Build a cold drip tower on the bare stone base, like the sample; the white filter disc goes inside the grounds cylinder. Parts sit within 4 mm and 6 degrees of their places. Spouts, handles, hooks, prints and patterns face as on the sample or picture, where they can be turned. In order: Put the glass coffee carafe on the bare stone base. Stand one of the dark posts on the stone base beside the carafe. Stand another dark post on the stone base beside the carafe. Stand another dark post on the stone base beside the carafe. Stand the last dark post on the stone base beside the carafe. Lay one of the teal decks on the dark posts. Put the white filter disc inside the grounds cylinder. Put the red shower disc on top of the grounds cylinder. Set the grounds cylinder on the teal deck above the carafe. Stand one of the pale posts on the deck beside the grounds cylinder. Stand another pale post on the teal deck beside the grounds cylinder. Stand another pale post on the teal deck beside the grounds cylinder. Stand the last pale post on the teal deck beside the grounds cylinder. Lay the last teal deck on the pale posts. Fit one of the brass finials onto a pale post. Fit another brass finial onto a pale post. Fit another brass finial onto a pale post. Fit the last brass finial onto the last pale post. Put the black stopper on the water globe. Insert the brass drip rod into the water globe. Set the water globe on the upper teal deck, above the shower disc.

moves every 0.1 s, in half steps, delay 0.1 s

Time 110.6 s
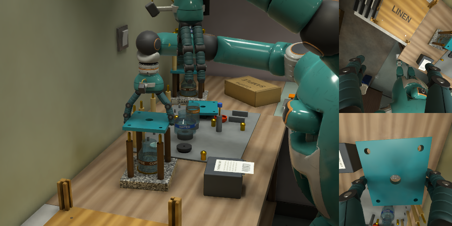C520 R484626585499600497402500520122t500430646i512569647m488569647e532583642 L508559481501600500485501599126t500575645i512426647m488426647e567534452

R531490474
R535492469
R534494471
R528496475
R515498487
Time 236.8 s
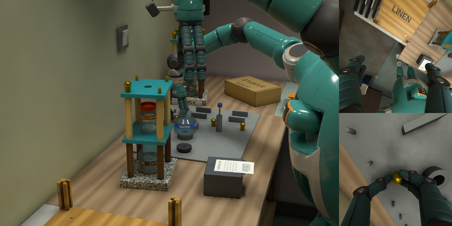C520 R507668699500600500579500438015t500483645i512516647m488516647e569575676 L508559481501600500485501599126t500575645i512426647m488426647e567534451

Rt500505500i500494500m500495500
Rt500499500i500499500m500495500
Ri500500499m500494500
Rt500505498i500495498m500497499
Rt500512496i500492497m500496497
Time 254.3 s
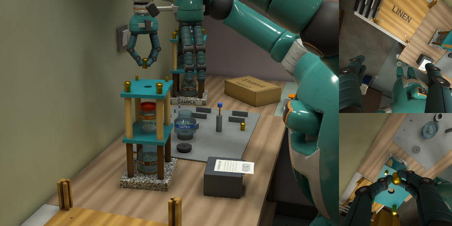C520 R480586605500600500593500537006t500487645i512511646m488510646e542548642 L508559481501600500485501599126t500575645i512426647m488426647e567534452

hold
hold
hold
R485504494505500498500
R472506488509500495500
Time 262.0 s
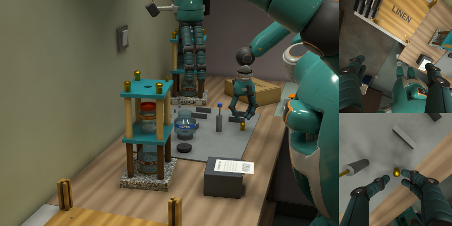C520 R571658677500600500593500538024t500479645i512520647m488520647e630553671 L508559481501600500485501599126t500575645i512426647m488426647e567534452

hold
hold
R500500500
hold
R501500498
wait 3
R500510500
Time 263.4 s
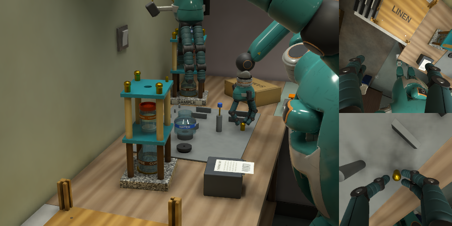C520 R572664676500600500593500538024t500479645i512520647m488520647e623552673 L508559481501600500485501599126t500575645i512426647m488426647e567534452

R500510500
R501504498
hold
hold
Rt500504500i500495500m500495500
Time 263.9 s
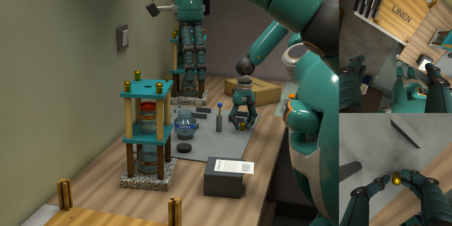C520 R572667676500600500593500538024t500479645i512520647m488520647e621553674 L508559481501600500485501599126t500575645i512426647m488426647e567534451

Ri500494500
R499500502500502500500t500505500i500494500m500495500
Rt500504500i500494500m500494500
Rt500504500i500494500m500494500
Rt500504501i500494500m500494500
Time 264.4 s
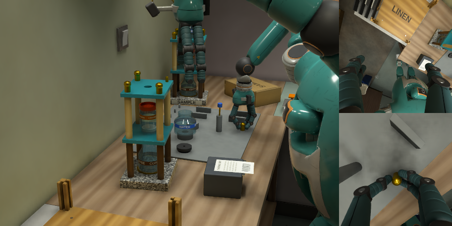C520 R572667677500600500593500537013t500484645i512514647m488515647e621553674 L508559481501600500485501599126t500575645i512426647m488426647e567534452

Rt500499500i500494499m500499499
Rt500502499i500498499m500498499
Rt500507497i500495498m500494498
Rt500513495i500493497m500491497
R498496499t500511496
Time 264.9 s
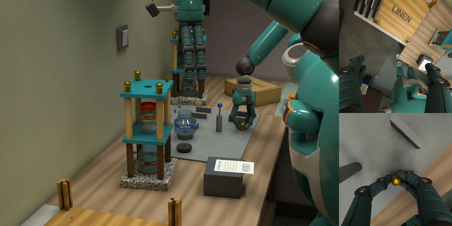C520 R572667677500600500593500537008t500485645i512510647m488511647e621553674 L508559481501600500485501599126t500575645i512426647m488426647e567534452

R499482497i500492497
R496464494m500491496
R483448479t500510496
R468438462t500511495i500492496m500490496
R456432450t500512495i500491496m500489496e508498497
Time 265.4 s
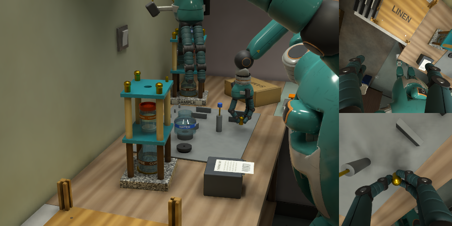C520 R569659673500600500593500537006t500487645i512509647m488511647e624551672 L508559481501600500485501599126t500575645i512426647m488426647e567534452

R450428444t500513494i500490495m500488495e499504502
R448428440e488506508
R446430439i500490496
R444432439m500490496
R445434437
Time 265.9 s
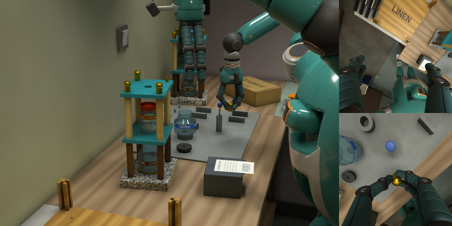C520 R555640658500600501593500537005t500487645i512509646m488510646e623551673 L508559481501600500485501599126t500575645i512426647m488426647e567534452

R445434437
R444432439
R442434438
R443436436
R443436436
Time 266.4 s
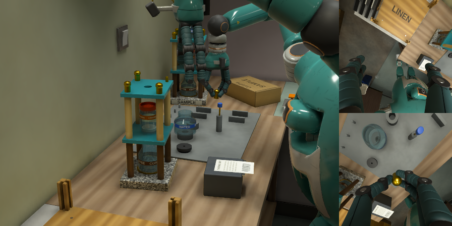C520 R539622641500600500593500537005t500487645i512509646m488510646e606555677 L508559481501600499485501599126t500575645i512426647m488426647e567534452

R443436436
R441436435
R441438435
R442438433500498500500
R440438432e394510454
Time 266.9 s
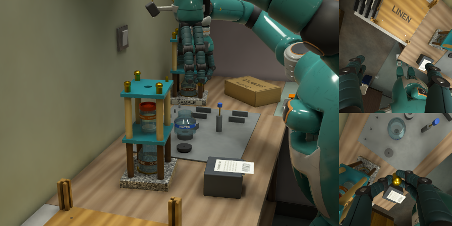C520 R523604623500600500593500537005t500487645i512509646m488510646e578562676 L508559481501600499485501599126t500575645i512426647m488426647e567534452

R440440432
R440442432e412488438
R442448433e430470435
R446454439e449458436
R459472454e468468453
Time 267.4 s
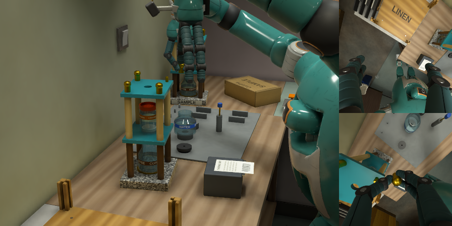C520 R509590607501600500593499537005t500487645i512509646m488510646e552560661 L508559481501600499485501599126t500575645i512426647m488426647e567534452

R474490469e483482473
R487502485
hold
Rt500508497i500493497m500493497
hold
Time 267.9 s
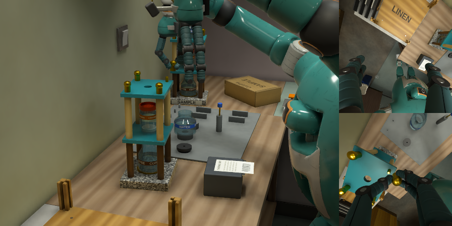C520 R502587600500600500593500537005t500487645i512509646m488510646e547555653 L508559481501600500485501599126t500575645i512426647m488426647e567534452

hold
hold
R485504494502500496500e491492485
R474506491505500493500e480488470
R474510489506500492500e479488467
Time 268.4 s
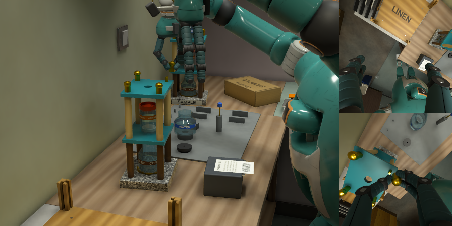C520 R500588599502600501593498537006t500487645i512509646m488510647e546554652 L508559481501600500485501599126t500575645i512426647m488426647e567534451

R482514492506500492500e484494476
R491516496e493492486
R497520501501500498500e500500500
R500514500e506500507
R502520501
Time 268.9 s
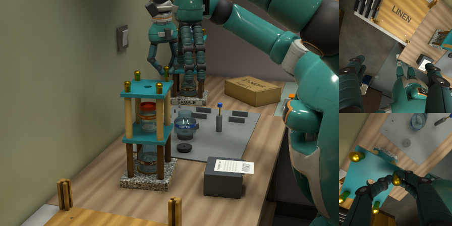C520 R497591598507600504592492537006t500487645i512509646m488510647e543553647 L508558481500600500485501599126t500575645i512426647m488426647e567534452

R500512500
Rt500510496
Rt500511495i500492496m500491496
Rt500513495i500490496m500490496
R500504500t500516493i500488495m500487495
R500510500t500522488i500483492m500482492
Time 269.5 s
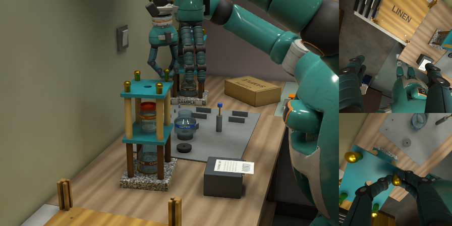C520 R497593598507600504592492537005t500487645i512509646m488510646e543553648 L508559481501600500485501599126t500575645i512426647m488426647e567534452

R500518500t500523487i500482491m500481491
R500522500t500523488
R500520500i500481491
R499514502
hold
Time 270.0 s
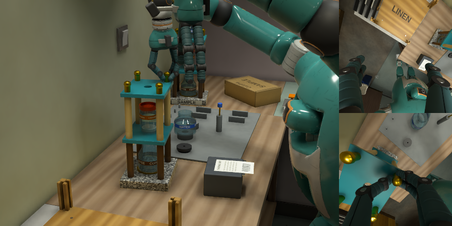C520 R497596598507600504592493537004t500488644i512509646m488510646e543554648 L508559481501600500485501599126t500575645i512426647m488426647e567534452

R499512502
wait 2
R499508502
R499504502
R499502502
R500502500t500517492i500486494m500485494
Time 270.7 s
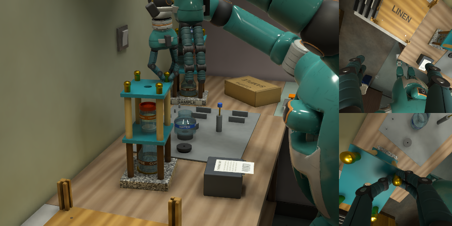C520 R497596598507600504592492537004t500488644i512509646m488510646e543554648 L508559481501600500485501599126t500575645i512426647m488426647e567534452

R500502500t500506498i500495498m500495498
Rt500499500i500501500m500501500
Rt500498500i500502500m500502500
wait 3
R500500500
R500498500t500497500i500504500m500504500
R500496500t500492500i500510500m500509500
R500492500t500492500i500512500m500509499
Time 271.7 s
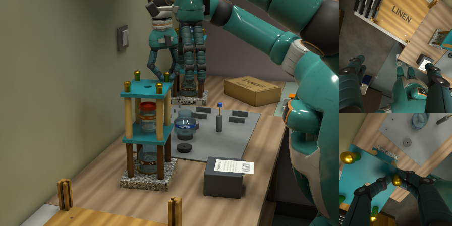C520 R497595598507600504592492537012t500484645i512512646m488514647e543554648 L508559481501600500485501599126t500575645i512426647m488426647e567534451

Rt500496501i500507501m500505500
Ri500502500m500501500
Ri500499500
hold
R500498500
R500480500
R499462502t500496500i500504500m500504500
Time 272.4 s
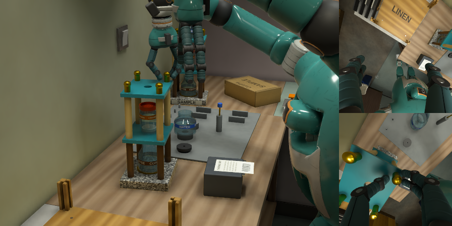C520 R497594598507600504592492537024t500479646i512520646m488520646e543554648 L508559481501600500485501599126t500575645i512426647m488426647e567534452

R496458509t500487500i500513500m500513500e509474493
R495466522t500481500i500520500m500519500e513474499
R492478544499500502500i500516500m500516500e518488514
R490500563499500502500e521506531
R498526571498500504500
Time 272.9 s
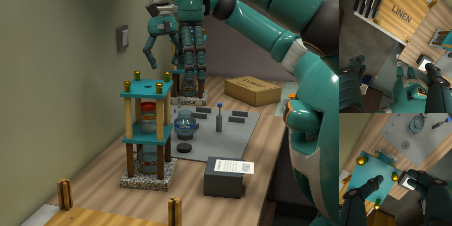C520 R496586601507600504592492537052t500465646i512534647m488534647e546549648 L508559481501600500485500599126t500575645i512426647m488426647e567534452

R507556569498500504500
R514578558t500499500
R519590547499500502500
R523598538499500502500
R525598533
